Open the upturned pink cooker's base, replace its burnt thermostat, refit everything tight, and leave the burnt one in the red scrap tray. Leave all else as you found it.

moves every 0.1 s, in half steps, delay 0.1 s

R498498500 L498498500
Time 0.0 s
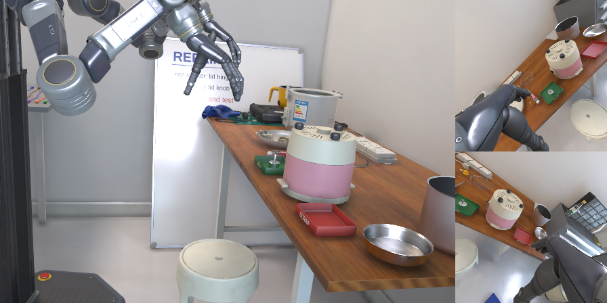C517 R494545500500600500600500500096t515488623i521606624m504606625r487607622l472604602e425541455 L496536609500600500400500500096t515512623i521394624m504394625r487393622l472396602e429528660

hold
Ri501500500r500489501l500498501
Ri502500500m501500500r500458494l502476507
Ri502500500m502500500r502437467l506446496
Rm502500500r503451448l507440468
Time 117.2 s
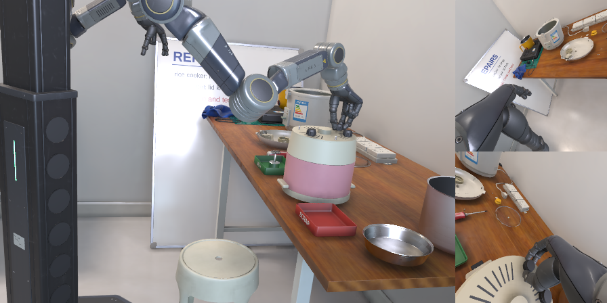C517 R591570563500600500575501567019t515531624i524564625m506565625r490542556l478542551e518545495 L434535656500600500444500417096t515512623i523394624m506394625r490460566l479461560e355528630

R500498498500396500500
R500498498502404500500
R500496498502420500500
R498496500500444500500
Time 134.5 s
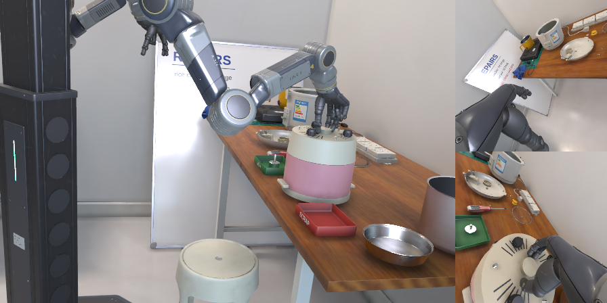C517 R577571550500600500569500572048t515515624i524578625m506579625r490540566l479539559e506554487 L434535657500600500444500417096t515512623i523394624m506394625r490460566l479461560e355528630

Rm500496500
Rt500504500i500496500m500496500
Ri500496500m500496500
Rt500503500i500496500m500496500
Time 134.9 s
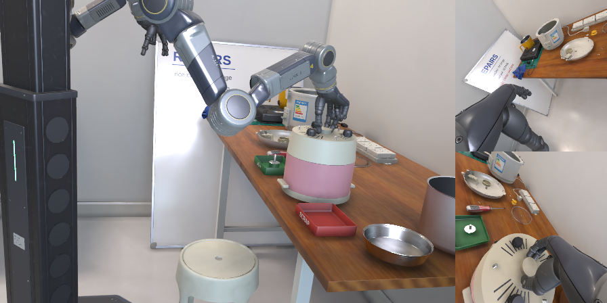C517 R577571550500600500570500572037t515521624i524572625m506573625r490540566l479539559e506554487 L434535657500600500444500417096t515512623i523394624m506394625r490460566l479461560e355528630

Rt500499500i499500500m500501500
Rt501510498i499496499m500496499r500500499l500500499
Rt502521495i499491498m500491497r500500497l500500497
Rt503528492i499487497m499487496
Rr500500497l501500497
Rt502526492i498486496m500486495r500500497
R500494500t502523493i498487497m500487496r500500497l501501498
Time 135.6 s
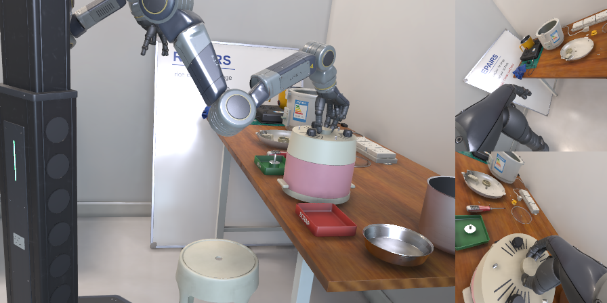C517 R577571550500600500570500572032t515524624i524570625m506571625r490540563l479539556e506554487 L434535657500600500444500417096t515512623i523394624m506394625r490460566l479461560e355528630

R500490500t501518496i499490498m500490497r500500497l500500498
R498486498r500500497l500500498
R498480498l500500498
R498470498t501519495r500501498l500501498
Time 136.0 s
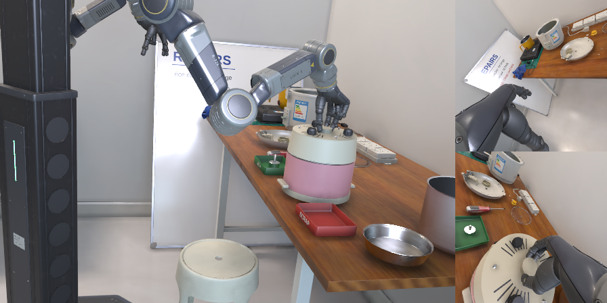C517 R577570551500600500570500572033t515523624i524570625m506571625r490540559l479540554e507553487 L434535657500600500444500417096t515512623i523394624m506394625r490460566l479461560e355528630

R498454498t501521494m500490497
R498440498t501524493i498489497m500489496l500501499e529472493
R498434500t502526492i498487497m500487496r499501499l500501499e534468495
R496436501t503527491m500486495e532468499
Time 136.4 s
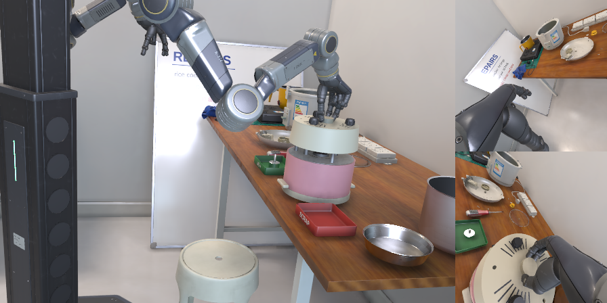C517 R577561550500600500570500572032t514523624i524570625m506571625r491541557l479541552e511549486 L434535657500600500444500417096t515512623i523394624m506394625r490460566l479461560e355528630

R488436502500498500500r499501499e528470500
R477440506500496500500r500502499
R452462514500492500500
R426486522500488500500
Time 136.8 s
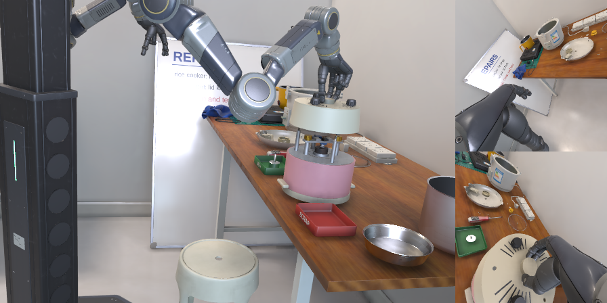C517 R575548551500600500569500573032t514524624i524570625m507571625r490542556l478542551e517543486 L435535656500600500444500417096t515512623i523394624m506394625r490460566l479461560e355528630

R413496524500486500500
R411498524500486500500e482520503
R411498526500486500500e486516504
R413498526500486500500e487516508
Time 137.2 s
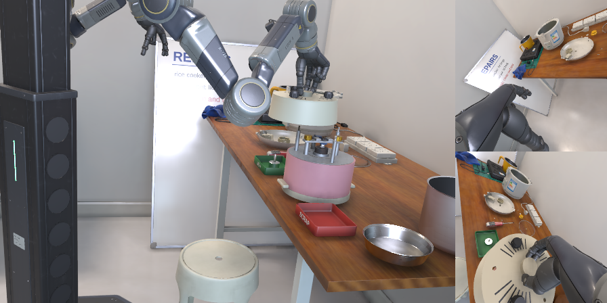C517 R558546556500600500561500579032t515524624i524570625m507571625r490543556l478542551e514547487 L434535657500600500444500417096t515512623i523394624m506394625r490460566l479461560e355528630

R413498526500484502500e490514512
R415498525500484502500e492512513
R415500523500486500500e492512515
R419498523500488500500e495510517
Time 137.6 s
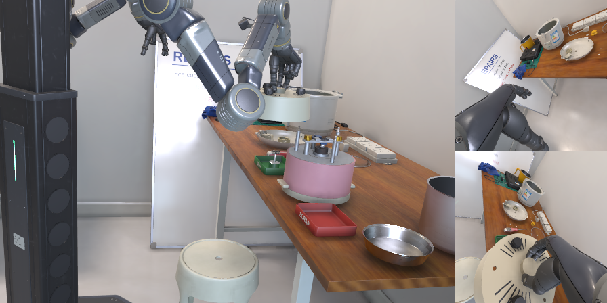C517 R541546561500600500553500585032t515524624i524570625m507571625r490543556l478542551e511551489 L434535657500600500444500417096t515512623i523394624m506394625r490460566l479461560e355528630

R430498519500488502500e499506516
R446498515500490502500
R463498508
R479498505500496500500
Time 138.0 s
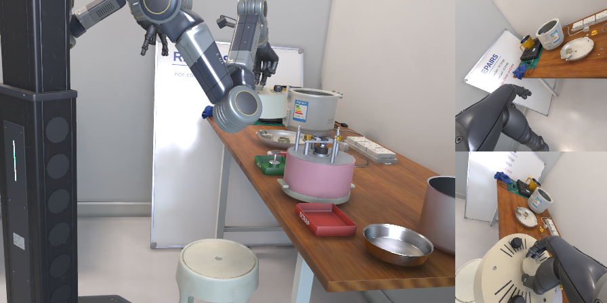C517 R524546566500600500544500590032t515524624i524570625m507571625r490543556l478542551e510553492 L434536657500600500444500417096t515512623i523394624m506394625r490460566l479461560e355528630

R490498502
hold
hold
hold
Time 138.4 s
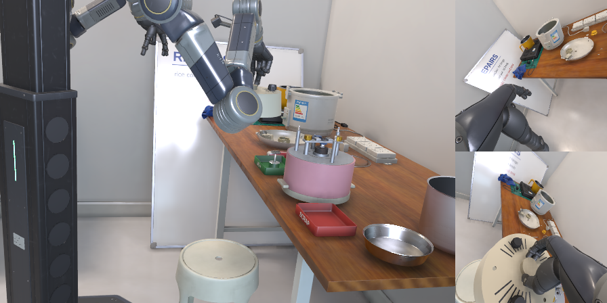C517 R521546567500600500543500590032t515524624i524570625m507571625r490543556l478542551e510553493 L434535657500600500444500417096t515512623i523394624m506394625r490460566l479461560e355528630

B500500499
B500500494
B500500487
B500500480
B500500474
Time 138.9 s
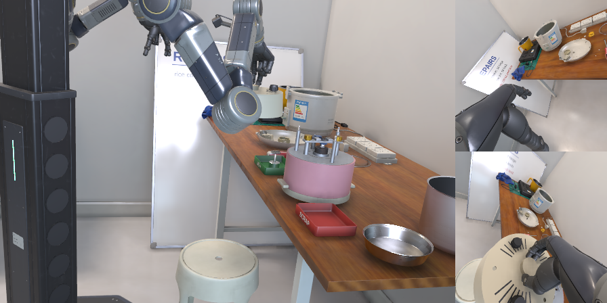C517 R522546564500600500545500589032t515524624i524570625m507571625r490543556l478542551e509553491 L438536656500600500442500418096t515512623i523394624m506394625r490460566l479461560e357528631

B500500467
B500500461
Rt504526492i498486496m499486495 B500500456
B500500450
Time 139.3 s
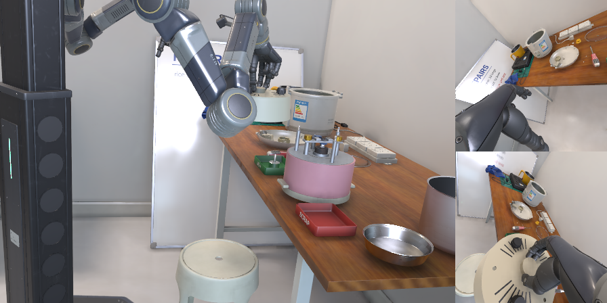C517 R526546552500600500554500584032t515524624i524570625m507571625r490543556l478542551e506553481 L452536652500600500434500425096t515512623i523394624m506394625r490460566l479461560e368528635

B500500445
B500500440
B500500435
B500500431
